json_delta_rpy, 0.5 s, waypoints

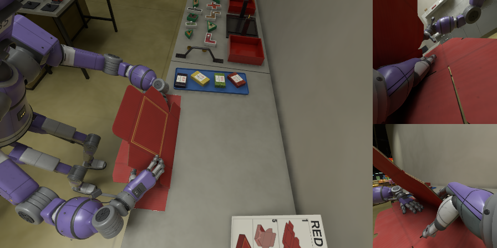R 595 -141 850, -12 79 -61, 80 44 41, 90, tips 15 -6 124, 22 99 126, 4 99 125, -12 100 122. L 587 85 728, 6 -40 -92, -17 90 -40, 31, tips 56 -104 75, 27 -144 96, 4 -155 101, -18 -145 97. Base. Camera 739 -380 1528, -2 55 -83, 99 12 6

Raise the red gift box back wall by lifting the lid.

{"right": {"position": {"x": -0.9, "y": -1.5, "z": -6.5}, "rotation": {"roll": -2.4, "pitch": -1.3, "yaw": 1.1}, "grip": 0.92, "thumb": {"thumb_x": 0.1, "thumb_y": 0.0, "thumb_z": 0.0}, "index": {"index_x": -2.2, "index_y": -3.6, "index_z": 0.0}, "ring": {"ring_x": 0.0, "ring_y": 0.5, "ring_z": 0.0}}, "left": {"position": {"x": -1.5, "y": 1.6, "z": -9.9}, "rotation": {"roll": 2.6, "pitch": 1.2, "yaw": 0.2}, "grip": 0.16, "thumb": {"thumb_x": 0.1, "thumb_y": -0.4, "thumb_z": 0.3}, "index": {"index_x": 0.1, "index_y": 5.0, "index_z": 5.1}, "middle": {"middle_x": -1.1, "middle_y": 6.3, "middle_z": 7.6}, "ring": {"ring_x": -0.8, "ring_y": 6.4, "ring_z": 6.9}}}
